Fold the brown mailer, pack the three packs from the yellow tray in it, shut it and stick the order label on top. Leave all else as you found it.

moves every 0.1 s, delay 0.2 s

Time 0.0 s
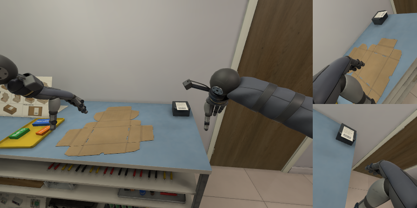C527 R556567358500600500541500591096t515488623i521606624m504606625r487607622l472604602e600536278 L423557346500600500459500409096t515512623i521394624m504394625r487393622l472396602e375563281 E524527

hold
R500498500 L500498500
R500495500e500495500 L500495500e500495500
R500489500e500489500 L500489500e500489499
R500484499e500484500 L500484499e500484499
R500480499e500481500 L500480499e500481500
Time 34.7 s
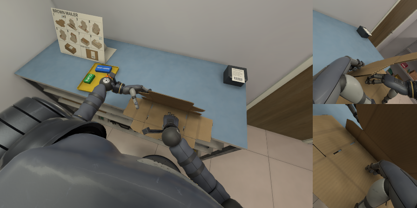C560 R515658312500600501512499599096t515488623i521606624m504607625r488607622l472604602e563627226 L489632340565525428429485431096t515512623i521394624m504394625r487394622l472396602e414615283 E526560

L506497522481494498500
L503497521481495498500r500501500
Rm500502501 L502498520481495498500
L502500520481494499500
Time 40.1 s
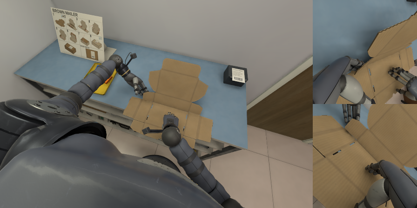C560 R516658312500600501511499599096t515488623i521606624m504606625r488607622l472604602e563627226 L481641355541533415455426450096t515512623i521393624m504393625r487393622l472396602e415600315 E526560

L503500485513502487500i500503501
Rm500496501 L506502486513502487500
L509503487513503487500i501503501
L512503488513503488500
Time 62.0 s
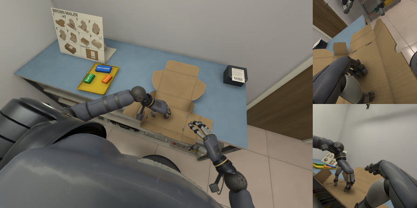C560 R542636293442555560495424564096t515488623i521604625m504606625r488607622l472604602e568613174 L507658328500600500400500508049t515485624i521420625m504422625r488421622l473419609e411607301 E526560

R503514493518504494500e478503506
R505514497517504494500e490505510
R509510504515504495500e494509515
R510504509512502496500e497510518 Li500503500
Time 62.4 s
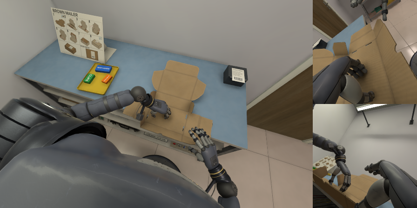C560 R543641289451541577491410542096t515488623i521604625m504606625r488607622l472604602e551615174 L507658328500600500400500508049t515485624i521420625m504422625r488421622l473419609e411607301 E526560

R506496514504495496500e510509515
R502489518496488495500e528507512
R499486518492484495500
R497487517491483495500 Li499504500
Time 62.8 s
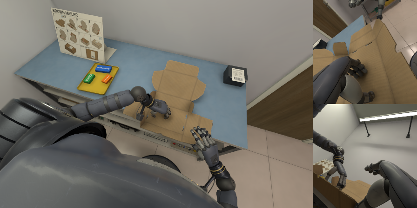C560 R546641293451534580485406530096t515488623i521604625m504606625r488607622l472604602e551618181 L507658328500600500400500508049t515485624i521420625m504422625r488421622l473419609e411607301 E526560

R493488517491484494500
R490489517492484494500t500502501
R487491516493483494500t500503501
R484493515494483493500 Lm500496501
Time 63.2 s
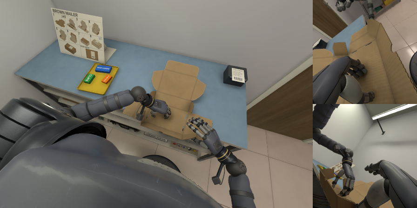C560 R543636300437548561468412536096t515486622i521604625m504606625r488607622l472604602e569620187 L507658328500600500400500508049t515485624i521421625m504422625r488421622l473419609e411607301 E526560

R482495514494484493500t500504501
R480497512494484493500t501504501 Li500504500m500495501
R479500509494484492500 Lt501498501i500504501
R478502506495483491500t501503501
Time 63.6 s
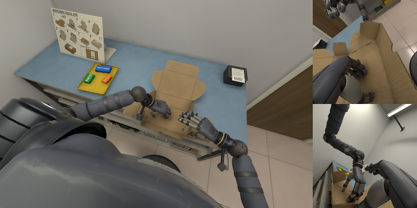C560 R536634304430560539451420534096t514487623i521604625m504606625r488607622l472604602e583621201 L507658328500600500400500508049t515485624i521421625m504422625r488421622l473419609e411607301 E526560

R476505503496484491500
R474508501496485491500 Lt501498500i500504500
R473512498496486490500 Lm500499501
R475516496496487490500 Lt501498499
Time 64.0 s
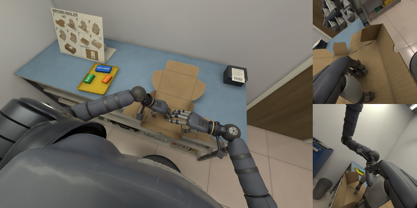C560 R526636305432571517433430525096t515489623i521604625m504606625r488607622l472604602e589620216 L507658328500600500400500508050t515485625i521422626m504419626r488421622l473419609e411607301 E526560

R478517494497490491500 Lm500500501
R485514495498493493500t501500500 Lt501498499m499501500
R501498500500500500500 Li499503499
R518481506502507507500 Lt499501500m499501500
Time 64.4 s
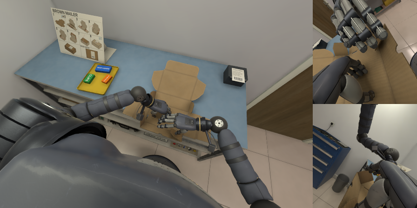C560 R516642302441581503420442516096t515489623i521604625m504606625r488607622l472604602e589620226 L507658328500600500400500508048t516483624i521422626m504419626r488421622l473419609e411607301 E526560

R526469509503510510500 Lt499502500m500502500
R525465510502509509500t500499499
R517468508501506505500t499499500 Li500503500m500502501
R509474506 Lt499502501m500502501
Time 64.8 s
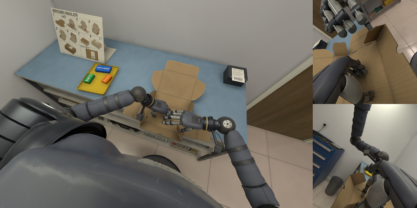C560 R523633305435575510428434521096t516489623i521604625m504606625r488607622l472604602e590619223 L507658328500600500400500508047t516483624i520423625m503420625r488421622l473419609e411607301 E526560

R503485503500500501500 Li500502500m500503501
R501495502 Lt499503501
hold
Li501498500
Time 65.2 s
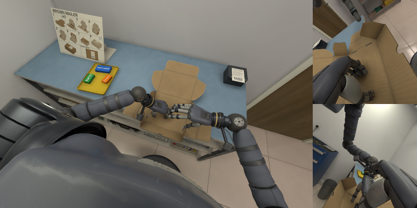C560 R527624307433573513430432523096t515488623i521604625m504606625r488607622l472604602e593618223 L507658327500600500400500508046t516483625i521424625m504420625r488421622l473419609e411607301 E526560

Lt498504500m501504501
hold
Li500499500
R498500501 Lm500505500
hold
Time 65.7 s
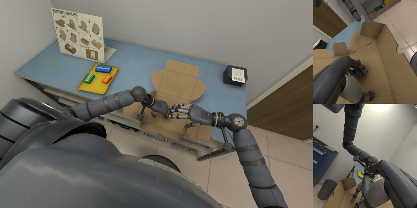C560 R527624307433573513431432523096t515488623i521604625m504606625r488607622l472604602e593618223 L507658328500600501400500508048t515485625i521423625m504420625r488421622l473419609e411607301 E526560

Li500499500
hold
Lt498503499m500505500
R501502499500503499500t500508501i500492500m500492500r500492500l500494503 L495507501
R503505496500507498500t500511501i500488500m500488500r500488500l500491505 L495503501
R506508492499512498500t500511501i500488500m500488500r500488500 L496499500t500499500m500506500
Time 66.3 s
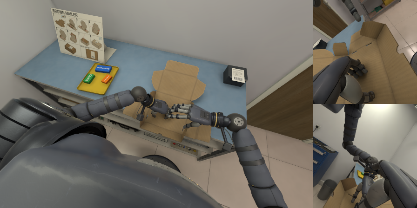C560 R526624307433573513431432523096t515488623i521604625m504606625r488607622l472604602e593618223 L507658328500600501400500508049t515485625i521422625m504421625r488421622l473419609e411607301 E526560

R508510488499516497500t500512500i500489500m500488500r500488500l500494503e504496461 L497495500t501497500
R509511486499518497500t500512500i500487500m500488500r500488500l501492503 L499488500m500502500
R509511485500518497500t500512500i500488500m500488500r500488500l500490502 L500480500m500497500
R509511486500518497500t500510500i500495500m500490500r500490500l500489502 L500476500m500496500
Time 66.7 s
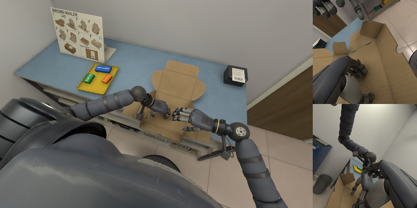C560 R529627303438575523433434535076t515501624i521591625m504593625r488593622l472596607e594617211 L506657327498600500400498508048t514487624i521421625m504426625r488421622l473419609e411606301 E526560

R509511486499519497500t500504500i500497500m500495500r500495500l500494500 L500475500m500496500
R509512486499519496500t500503500m500497500r500497500l500495500 L500474501
R508512486499518496500t500502500i500497500 L500473500
R508511487499518497500t501514498i499492499m500495499 L500474500
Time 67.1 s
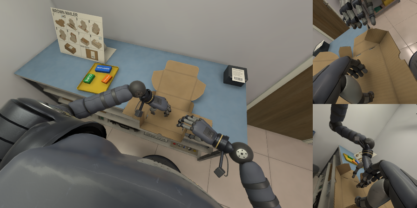C560 R534632298450578538442438553052t515513624i521580625m504580625r488580622l472583609e593614193 L506648327498600500400498508048t514485624i521421625m504423625r488421622l473419609e410604304 E526560

R508511487499518497500t500504500i500498500m500499500 L500476500
R508511488499517496500t500499500i500502500e462496468 L500480500
R506509490499514497500e463497474 L500484500
R504506494500509498500e474497484 L500491500
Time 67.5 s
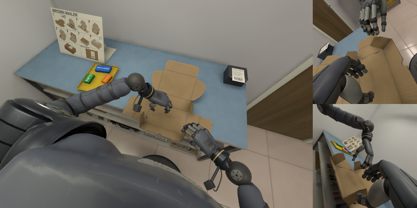C560 R538637293465581548456441568038t515522624i521574625m504576625r488579622l473581609e584611178 L506636327498600500400498508048t514485624i521421625m504422625r488421622l473419609e409602308 E526560

R502503498500504499500t500498500e488498494 L500496500
hold
hold
hold
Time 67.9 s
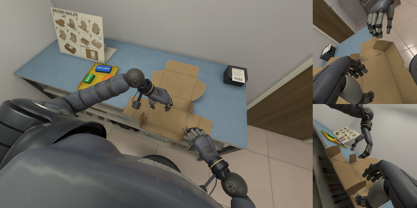C560 R540639290475582552464443574047t515516624i521578625m504578625r488579622l473581609e573610170 L506632327498600500400498508048t514485624i521421625m504422625r488421622l473419609e410601309 E526560

hold
hold
R500499499
hold
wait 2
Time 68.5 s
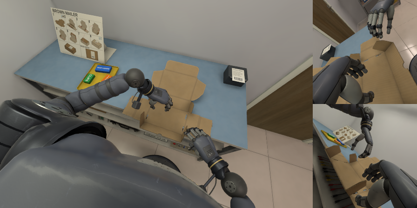C560 R540639290475582552464443574048t515516624i521578625m504578625r488579622l473581609e573610170 L506632327498600500400498508048t514485624i521421625m504422625r488421622l473419609e410601309 E526560

Lt517520500i500487500m500484500r500484500l502496500
Lt517523500m500481501r500481500l500484496
Lt516528497i501481499m500481501r499481499l499484496
Lt516525491i502481496m501481498r498481497l496485495
Lt517523488i502481496m501481497r497481495l494487494
